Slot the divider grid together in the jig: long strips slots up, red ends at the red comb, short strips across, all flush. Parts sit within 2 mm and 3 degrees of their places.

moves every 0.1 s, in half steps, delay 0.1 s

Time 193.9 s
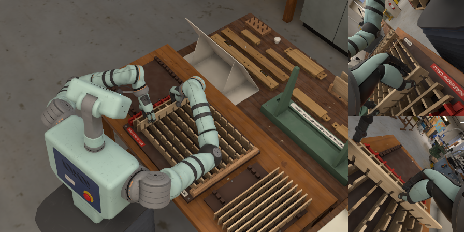C552 R497874557499600500440499580002t512532604i517546605m504546606e528849471 L468872534500600500440500580020t512477605i517444605m504444605e391857565

R499522498 L499518498
R499516498 L499528496t500495499i500503500m500502500
R499508496 L499522496t500493499i500505500m500504500
Rt502510496i500493497 L499510498t500494500i500505500
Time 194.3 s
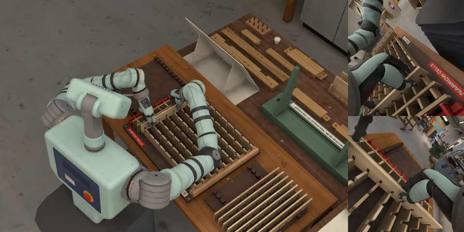C552 R498878557498600500440499580002t512532604i517546605m504546606e527852470 L468877534500600500440500580019t513477605i517445605m504445605e390860564

Lt500496500i500506500m500504500
Lt500496500i500506500m500504500
R499496498 Lt500496500i500506500m500504500
Lt500496500i500506500m500504500
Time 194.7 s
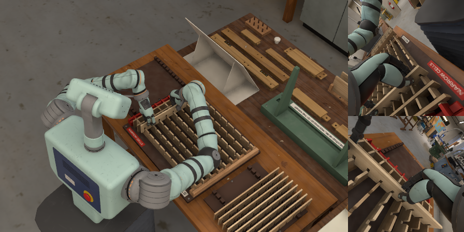C552 R498879557498600500440499580002t513532604i518546605m504546606e527853470 L468879534500600500440500580006t513470605i517452606m504450605e389861563

Lt500501500i500501499m500505500
Lm500505500
Lt500496499i500505499m500499500
Lt501490497i500507498m500499499
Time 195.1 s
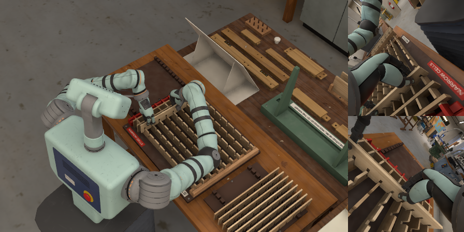C552 R497879557498600500440499580002t513532604i518546605m504546606e527853470 L468878534500600500440500580004t513471605i518454606m504454606e389861563

Lt501487496i499510497m500501498
Lt501486495i499510496m500503498
Lt501487496m500503499
hold
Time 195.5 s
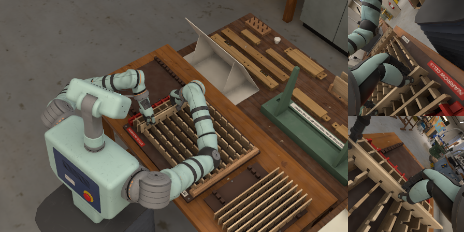C552 R497879557498600500440499580002t513532604i518546605m504546606e527853470 L468878534500600500440500580002t513468605i518455606m503454604e389861563

hold
R499498498 L501498497
R501500497
R501502497501500502500 L501500497501500502500
R501502497 L501502496
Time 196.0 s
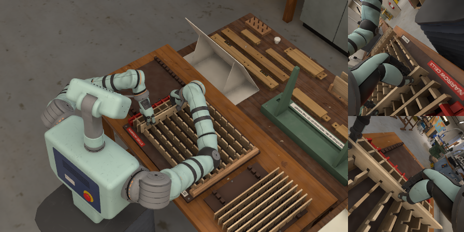C552 R498879557498600501440498580002t513532604i518546605m504546606e527853470 L468879534500600500440500580002t513469605i518455606m503454605e389861563

R499506498 L501506496
R499510496 L499510498
R499514496 L499516498
R499518498 L499520496
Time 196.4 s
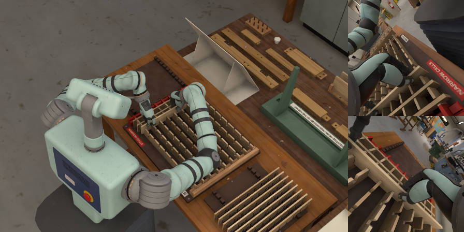C552 R498882557498600501440498580002t513532604i518546605m504546606e527854470 L468881534499600500440499580002t513469605i518455606m503454605e389862562

R499522498 L499522496
R501522496 L501522497e499522485
R501512496 L501512497500500500500
R499502498 L499502498
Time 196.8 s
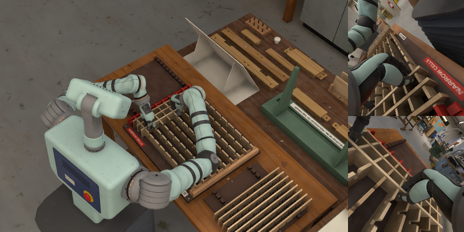C552 R498887557497600501440498580002t513532604i518546605m504546606e525857469 L468886534499600500440500580001t513469605i518455606m503454605e389866560

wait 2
Rt500505499i499497499m500498499 L499500498t501494498i499505498m500501499
R499500498t500501500i500500501m500499500 Lt501500500i500501500m500501500
Rt500499500i500501500m500501500 L499500498t500501500i500499500m500499500
R499498498t500499500i500502500m500502500 Lt500501500i500498500m500498500
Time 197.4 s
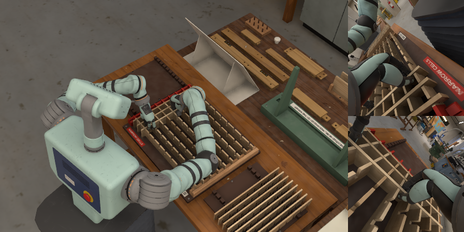C552 R498887557497600501440498580003t513531604i518546606m504546606e525857469 L468886534499600500440500580003t513469605i518454606m503454605e389867560

R499488498t500498500i500502499m500503500 L499490498t500502500m500497500
R501478496t500497500i500503500m500504500 L499476498t500499500i500501500m500499500
R502464493 L501458496t500504499i500495499m500495500
R508456487t500499500i500503500m500503500 L504444492t500507499i500491499m500492500
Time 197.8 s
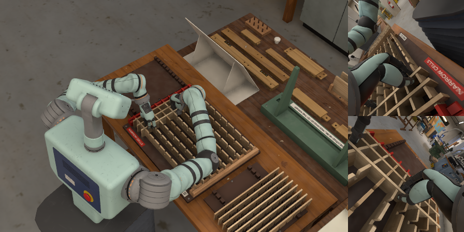C552 R498885557497600501440498580008t513528604i518548605m504549606e526856469 L468885534499600500440500580006t513471605i518453606m503451605e389865561

R523460467 L510430484t500506499m500494500
R537472448 L515420476e537456522
R551484431498500501500 L518422471499500498500t500501500i500498500e542458518
R561492417 L518434473e539462515
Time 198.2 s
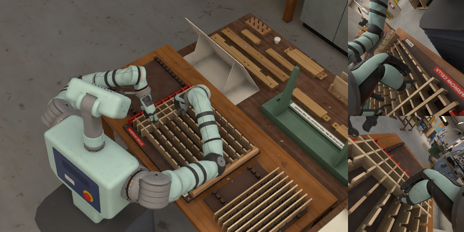C552 R504877549498600501440498580012t513527604i518551605m504552606e532854464 L470868531499600500440500580020t512477604i518444605m503445605e394856566

R563496412 L513456481
R564496414 L507476489
R562496414e531506420 L501490496
R562496414
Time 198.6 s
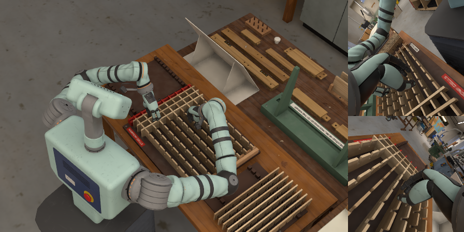C552 R516877533498600501440498580012t513527604i518551605m504552606e542855447 L473861528500600500440500580020t512477604i518444605m503445605e400850568

R563496412497498499500 L497498499
R563496412
R564498414
R564498414e507490420
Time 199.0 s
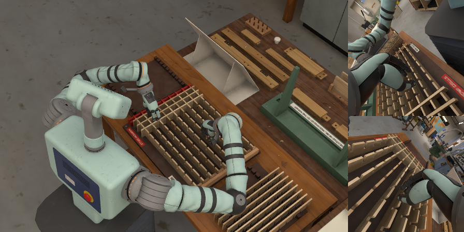C552 R532877512498600501439499580012t513527604i518551605m504552606e547855428 L473860528500600500440500580020t512477604i518444605m503445605e400850568

R564496414497500499500e504490423
R564496414
R562498414
R562496414 L497496499
